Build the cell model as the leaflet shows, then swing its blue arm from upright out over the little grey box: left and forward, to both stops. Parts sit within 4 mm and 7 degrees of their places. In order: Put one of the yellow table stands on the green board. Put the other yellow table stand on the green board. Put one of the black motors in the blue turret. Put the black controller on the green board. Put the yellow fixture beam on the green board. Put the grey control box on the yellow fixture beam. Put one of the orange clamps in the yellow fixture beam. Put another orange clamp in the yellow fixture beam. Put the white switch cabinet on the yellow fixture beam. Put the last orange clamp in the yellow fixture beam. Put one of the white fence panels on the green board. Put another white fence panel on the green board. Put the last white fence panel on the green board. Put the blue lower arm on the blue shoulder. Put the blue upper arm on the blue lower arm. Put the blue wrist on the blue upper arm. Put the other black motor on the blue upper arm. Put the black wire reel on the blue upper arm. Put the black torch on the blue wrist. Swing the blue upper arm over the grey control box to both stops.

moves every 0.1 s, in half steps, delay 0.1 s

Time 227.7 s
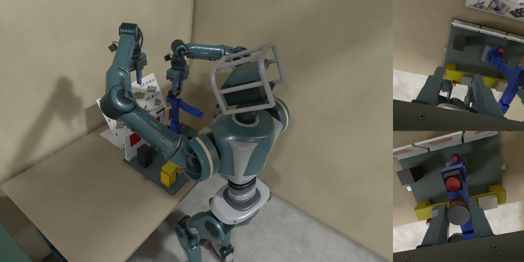C541 R491663500499600501558500581031e563623522 L448640469500600499559500581045e452611399

R504508498502500504500
R502508498502500504500
R500510498
R500510500
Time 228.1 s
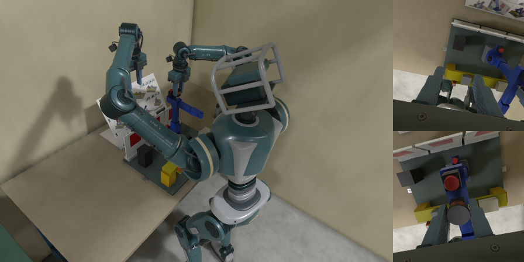C541 R492664500495600503558500581031e565623524 L448640469500600499559500581045e452611399

R500510500
R500512502
R500512502
R500512500
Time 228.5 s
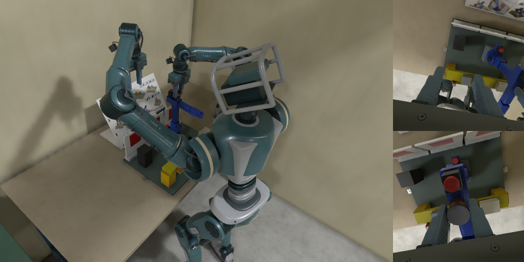C541 R492666500495600503558501581031e565624524 L448640469500600499559500581045e452611399

R500512500
R500512500
R500510500e502496500
R500508500
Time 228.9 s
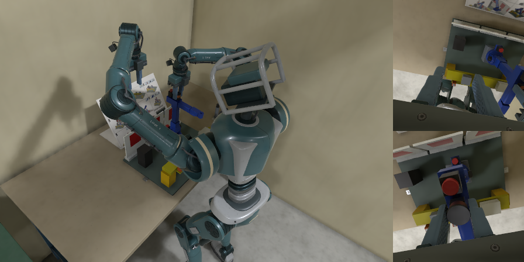C541 R492669500495600503559501581031e565625525 L448640469500600499559500581045e452611399

hold
hold
R500500500
hold
hold
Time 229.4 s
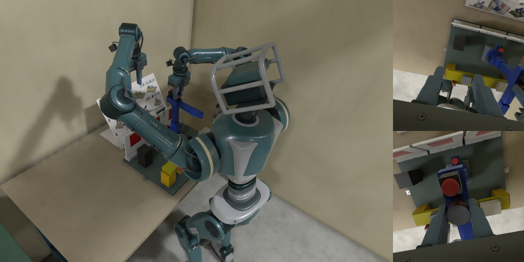C541 R492670500495600503559501581031e565624525 L448640469500600499559500581045e452611399

hold
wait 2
R500500500500500500521
hold
hold
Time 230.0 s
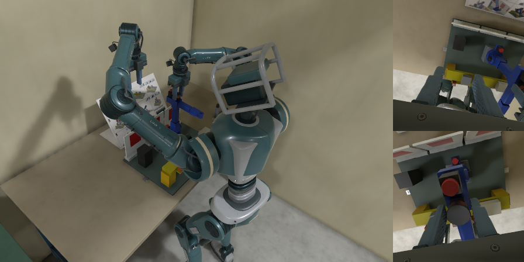C541 R492670500495600503559501581042e565624525 L448640469500600499559500581045e452611399

hold
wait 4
R500488500
R500468500
R504452510
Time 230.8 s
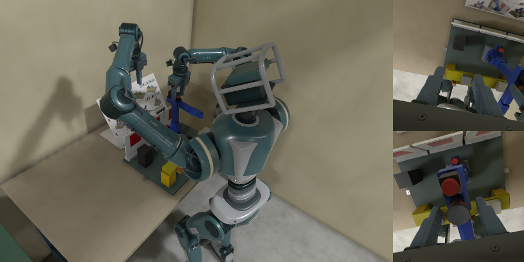C541 R492669500495600503559501581052e565624525 L448640469500600499559500581045e452611399

R509446526
R519456552
R528470581
R536484599
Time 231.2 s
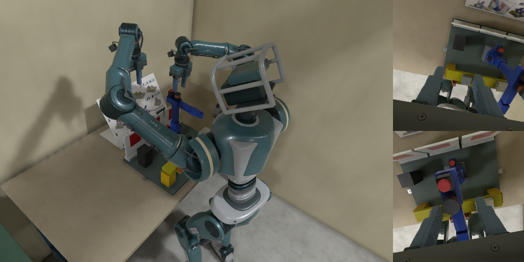C541 R494659505495600503558501581052e568621524 L448640469500600499559500581045e452611399

R538494603500500498500
R540504603
R542510601
R546520597500500498500
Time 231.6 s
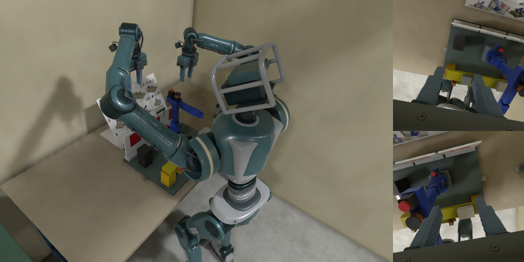C541 R502657527495600503558501581052e576624530 L448640469500600499559500581045e452611399

R550528591
R552542585500502498500
R556552577
R558562567e554530521
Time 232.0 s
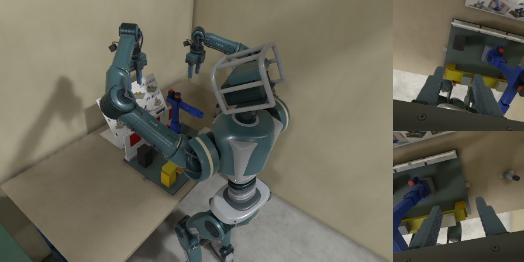C541 R512662546496600502559500581052e585629535 L448640469500600499559500581045e452611399

R559568559500500498500e556530517
R559574551
R559580545
R559584541
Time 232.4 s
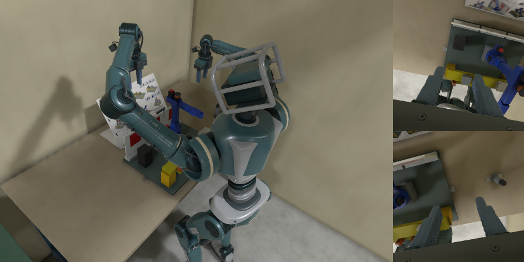C541 R522674558497600502559500581052e597637540 L448640469500600499559500581045e452611398

R559584539498500498500
R559584537
R559584537
R559584537
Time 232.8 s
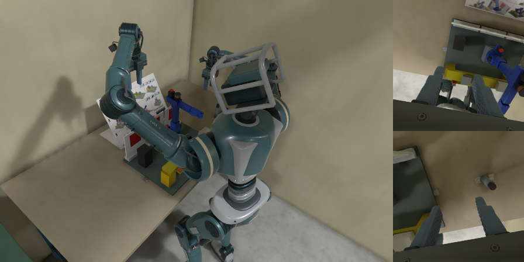C541 R536694568498600501559500581052e608646542 L448640469500600499559500581045e452611398

R559584537500502498500
R555582535
R551576533
R543562527e522520497
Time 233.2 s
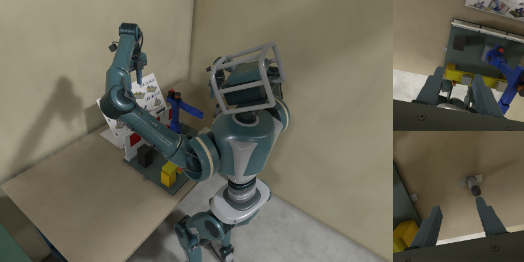C541 R548712576499600501560500580052e616653541 L448640469500600499559500581045e452611399

R534546521e512510498
R520526512
R508512506
hold
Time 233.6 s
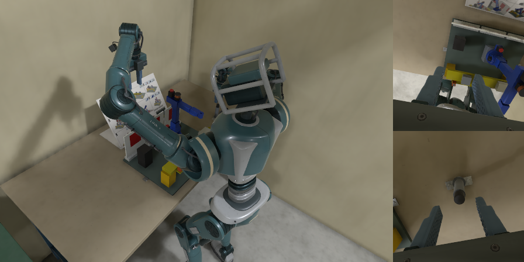C541 R555722581499600501560500580052e619656541 L448640469500600499559500581045e452611398

hold
hold
R498516498500498500494
R500534496
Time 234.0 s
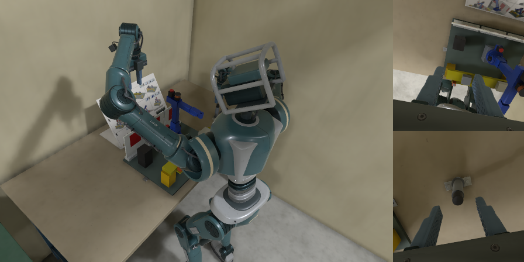C541 R555723581499600501560500580052e619657541 L448640469500600499559500581045e452611399

R500544496
R500540498
R500532498
R500524500
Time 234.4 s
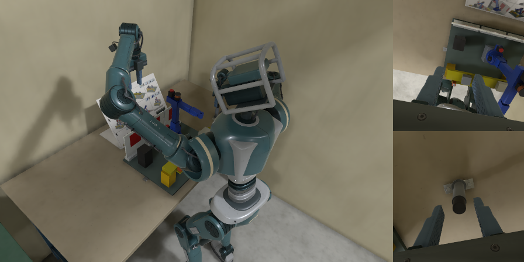C541 R555731581499600501559500581046e618659541 L448640469500600499559500581045e452611399

hold
hold
R500500500
hold
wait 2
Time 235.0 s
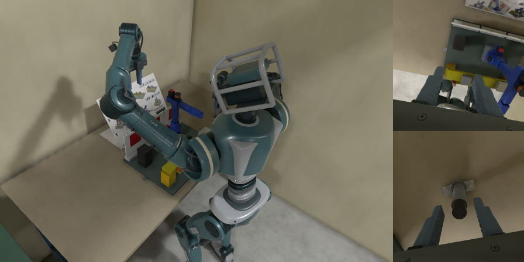C541 R555734581499600501559500580046e618661541 L448640469500600499559500581045e452611399

R500500500500500500469
hold
hold
hold
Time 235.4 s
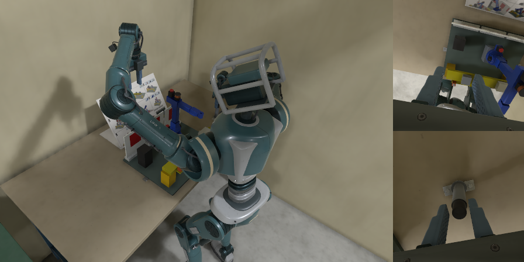C541 R555734581499600501559500580027e618661541 L448640469500600499559500581045e452611399

hold
hold
R500488500
R500468500
R500440500
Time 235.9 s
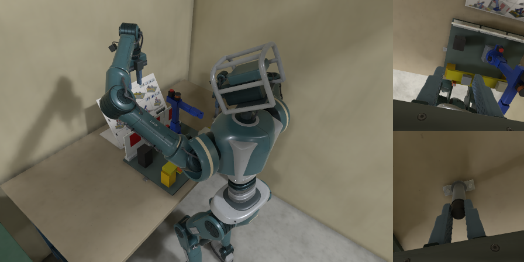C541 R555733581499600501559500581019e618660541 L448640469500600499559500581045e452611399

R500414500
R498400496
R496400488
R489408468e506464494
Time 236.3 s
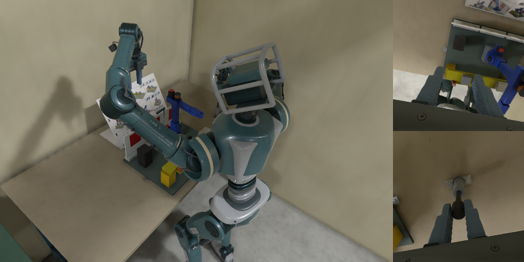C541 R555717581499600501559500581019e620655540 L448640469500600499559500581045e452611399

R481420444
R474430423500500500500
R472436413
R470440411500500502500
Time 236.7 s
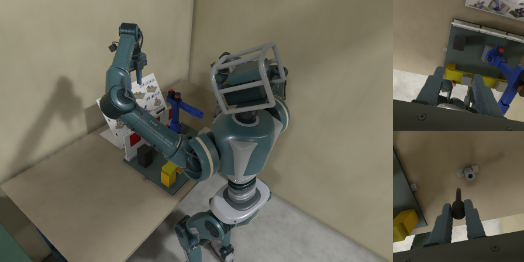C541 R552699570499600502559499581019e622649539 L448640469500600499559500581045e452611399

R470442411
R470442409500500502500
R470442409500498502500e484464496
R470444409500498502500
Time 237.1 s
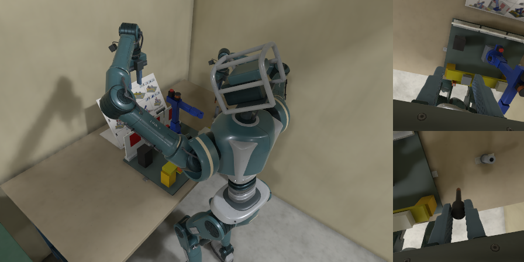C541 R546687551498600503559499581019e621644538 L448640469500600499559500581045e452611399

R470442411500500502500
R470442411500500502500
R470442411500500502500
R470444409500500502500
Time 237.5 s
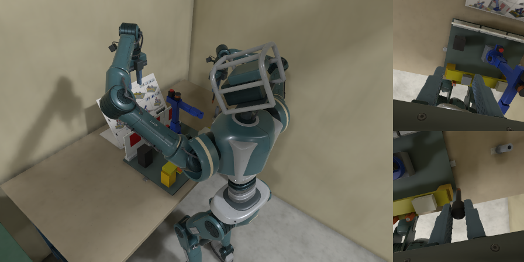C541 R541676534496600503559499581019e616636537 L448640469500600499559500581045e452611399

R470444409500500502500
R470442411500500502500e454446481
R470442411500500502500e453442475
R470442409500500504500
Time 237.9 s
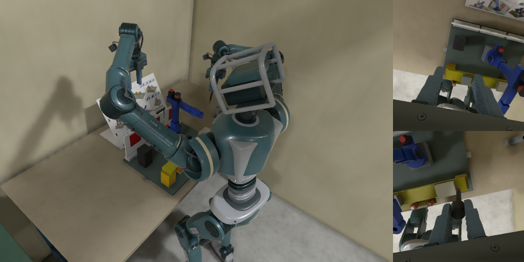C541 R534663513495600504559500581019e606626535 L448640469500600499559501581045e452611399

R470444409
R470444411502500502500
R470446409
R474462415
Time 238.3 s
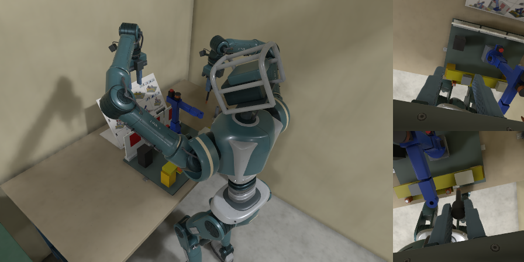C541 R528651493493600505559500581019e595614528 L448640469500600499559501581045e452611399

R478484429
R485506454
R493524478
R498526494
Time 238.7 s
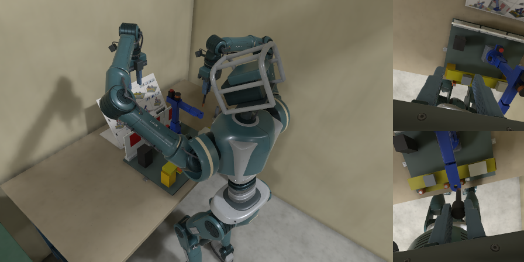C541 R524647478493600506559499581019e586608521 L448640469500600499559500581045e452611399

R500516500
R500504502500500502500
hold
hold
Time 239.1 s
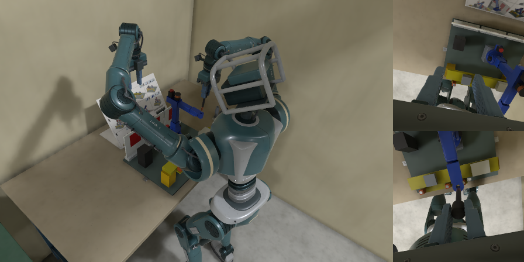C541 R524650478493600505559500581019e586608521 L448640469500600499559500581045e452611399

hold
R500500500
R500504500
R500508500498500500500
R500510500
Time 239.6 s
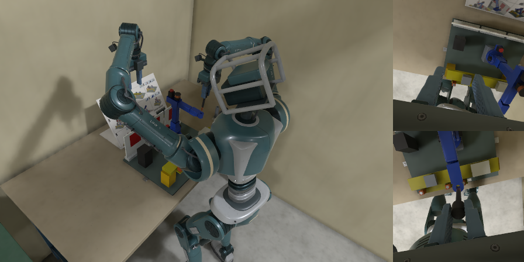C541 R524651478492600505559500581019e586609521 L448640469500600499559500581045e452611399

R498510500498500502500
R498508500e504498500
R500508500
R500510500
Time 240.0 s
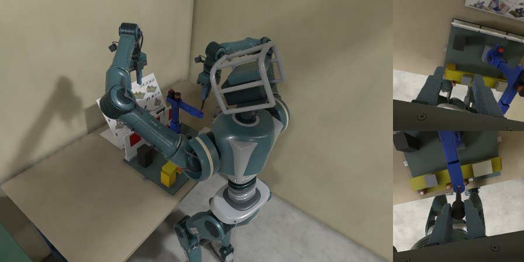C541 R523652478492600504559502581019e586609522 L448640469500600499559500581045e452611398

R500512500 L500500500
R498510500
R498510500
R500510500
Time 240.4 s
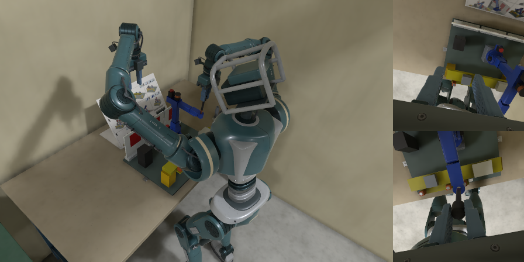C541 R523655478491600504559502581019e586610523 L448640469500600499559500581045e452611398

R500510500
R500510500
R500510500
R498510502
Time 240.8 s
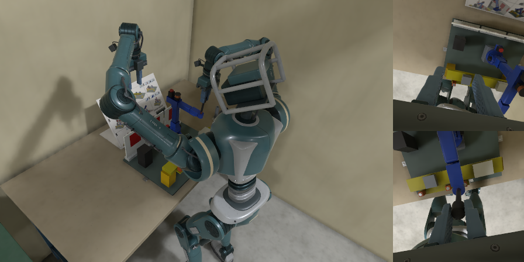C541 R523657478492600504559502581019e586610523 L448640469500600499559500581045e452611398

R498508502
R500506500
hold
hold
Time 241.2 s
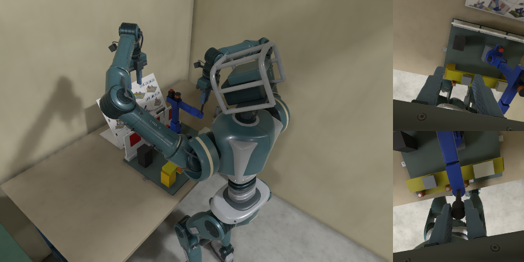C541 R523658478491600504559502581019e586611524 L448640469500600499559500581045e452611398

hold
R498512500
R498524500502500498500
R498534500
R496536502
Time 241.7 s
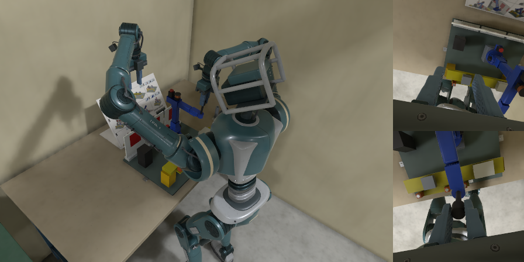C541 R523662478492600505559500581019e585611524 L448640469500600499559500581045e452611398

R498538502
R498538502
R498534502
R498530502
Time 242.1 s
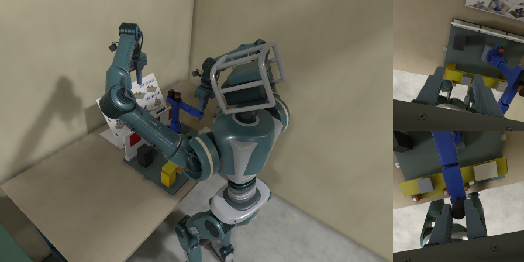C541 R522669478492600505559500581019e583614525 L448640469500600499559500581045e452611398

R498524502
R498516502
R498508500
hold
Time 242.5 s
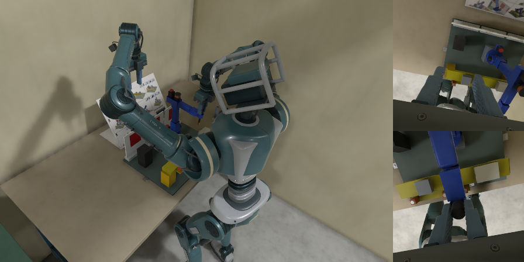C541 R522674479492600505559500581019e582616527 L448640469500600499559500581045e452611398

hold
hold
R500500500500500500540
R500500500500500500540
R500500500500500500540
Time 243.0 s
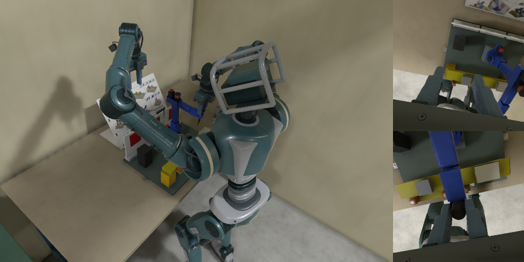C541 R522674479492600505559500581026e582616527 L448640469500600499559500581045e452611398

R500500500500500500534
hold
hold
hold
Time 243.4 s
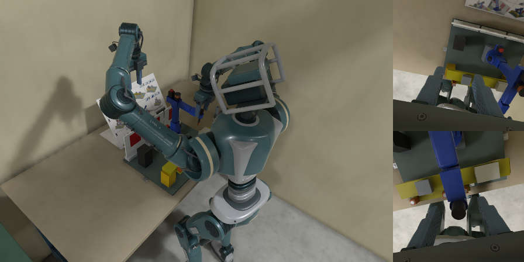C541 R522674479492600505559500581062e582616527 L448640469500600499559500581045e452611398

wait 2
R500498500
R500488500
R500468500
R490452508498500498500
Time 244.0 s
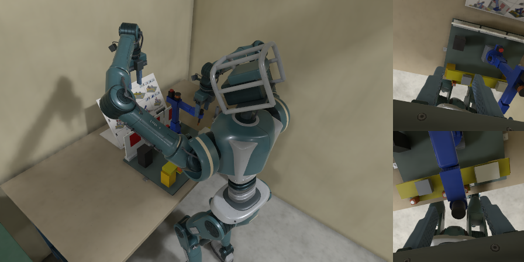C541 R522673479492600505559500581064e582615526 L448640469500600499559500581045e452611398

R474442519496500492500
R453446535492500486500
R435456546486500482500e450506487
R425466556484500480500
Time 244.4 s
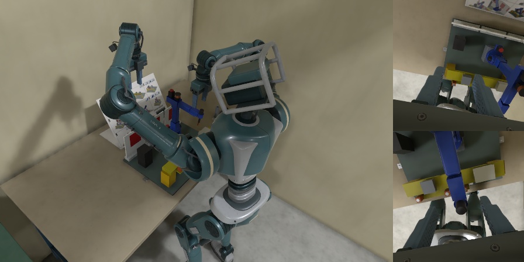C541 R516662482497600502559500581064e579614525 L448640469500600499559500581045e452611398

R419474560485500478500
R421484558486500480500
R425498554488500482500e419520460
R443520541492500488500e439514465
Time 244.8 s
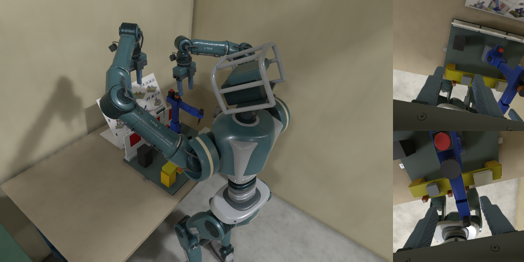C541 R500656494513599490559500581064e564618520 L448640469500600499559501581045e452611398

R467548523496500494500
R488572512
R496584506
R498578502
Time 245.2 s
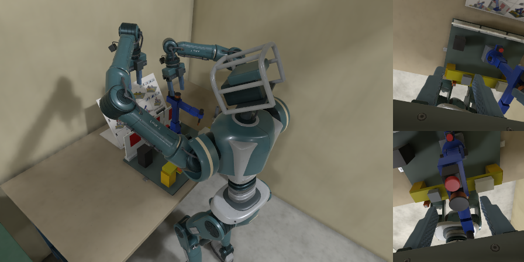C541 R492665500519597486559500581064e555623517 L448640469500600499559500581045e452611399

R500560500
R500536498
hold
R500502500500500500500
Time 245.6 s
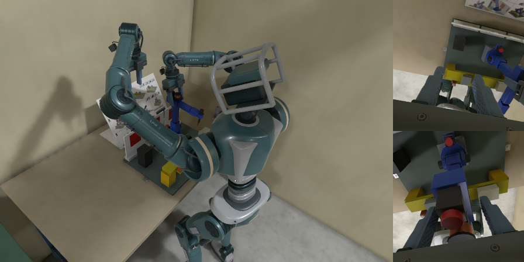C541 R492677500519597486559500581064e555628521 L448640469500600499559500581045e452611399

hold
hold
R500500500500500500469
hold
hold
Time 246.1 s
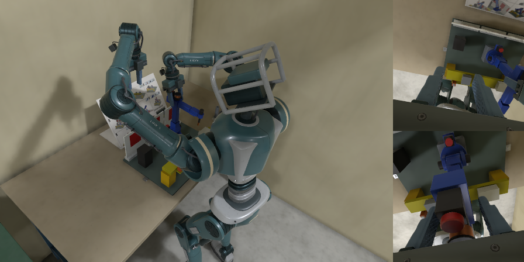C541 R492678500519597486559500581056e555628521 L448640469500600499559500581045e452611399

hold
hold
hold
R500500500500502502500
R502500498502506502495
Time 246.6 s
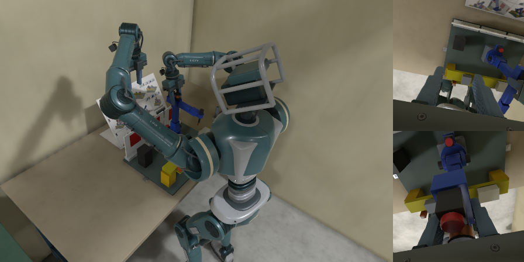C541 R492678500519597486559500581038e555628521 L448640469500600499559500581045e452611399

R504500496502510502500
R504500494502514504500
R506500492504518506500
R508502488506522506500
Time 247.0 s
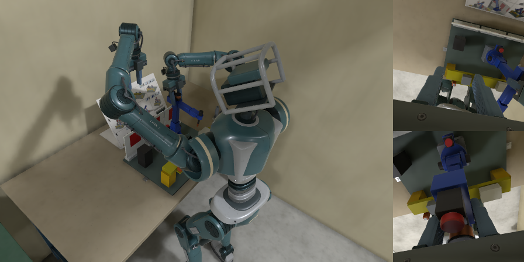C541 R492678500517598486564500577038e557627522 L448640469500600499559500581045e452611399

R508502486506524506500
R508502484508526506500
R506502484508528506500
R504504482510530508500
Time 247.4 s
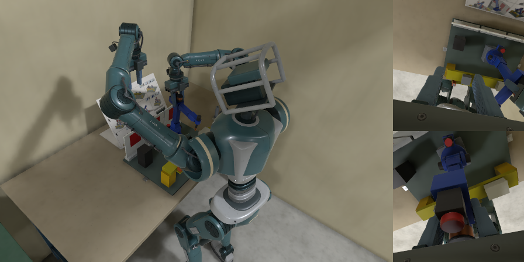C541 R494678497510599488575500566038e561624523 L448640469500600499559500581045e452611399

R502504480510532508500e514472490
R503504478512532506500
R501504476512530506500
R499506476512528506500
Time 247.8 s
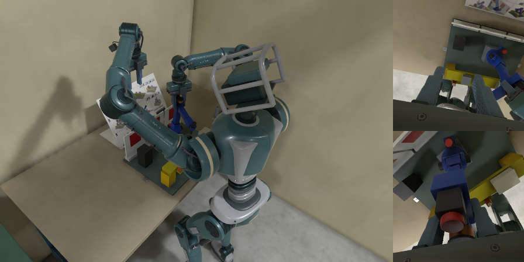C541 R495679493503600494588500547038e564619521 L448640469500600499559500581045e452611399

R497506476512526504500
R495506476514526504500
R495506478514524504500
R495508478512520504500
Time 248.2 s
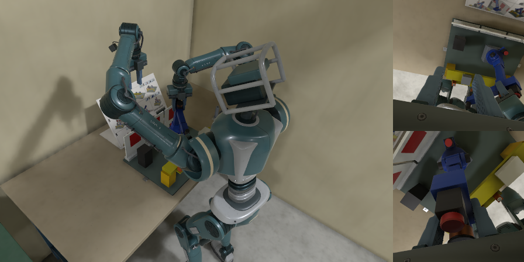C541 R494680488499600503596500529038e563614516 L448640469500600499559500581045e452611399

R496508480512516504500
R496508482512512502500
R498508484512506502500
R498508486510502502500
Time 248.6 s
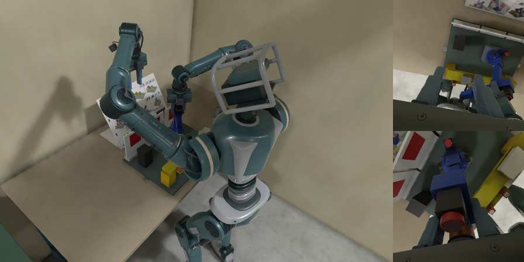C541 R494682484498599512598500518038e561611511 L448640469500600499559500581045e452611399

R500506488510500502500
R502506490508498502500
R504506490508496502500
R506506492506494502500
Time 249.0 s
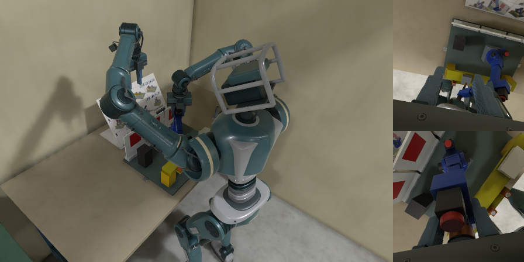C541 R494683481496598518598500518038e559609507 L448640469500600499559500581045e452611399

R504504496504494502500
R504502498502496500500
hold
hold
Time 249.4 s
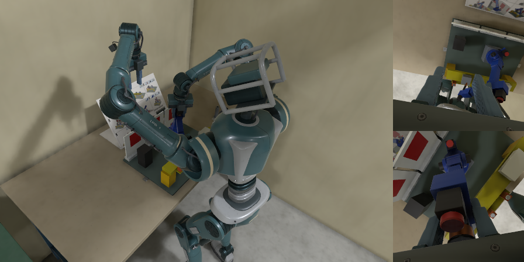C541 R495683480495598521598501522038e560608506 L448640469500600499559500581045e452611399

hold
R500500500
hold
hold
hold
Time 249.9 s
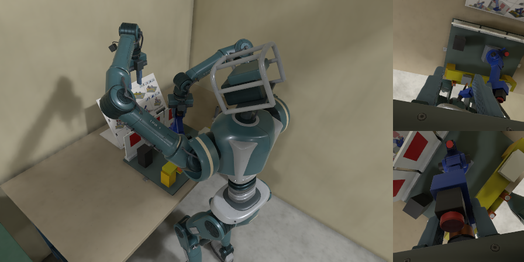C541 R495683481495598521598500522038e560608506 L448640469500600499559500581045e452611399

R500500500
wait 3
R500500500500500500526
hold
hold
R500500500
